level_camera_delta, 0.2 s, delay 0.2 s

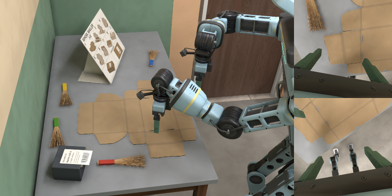R 247 825 1210, 0 100 0, 23 0 97, 110. L 76 924 1074, 0 100 0, 23 0 97, 110. Base. Camera 1062, 1 60 80, 100 -2 0

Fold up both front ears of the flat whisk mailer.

R500500500 L500500500 B522431541
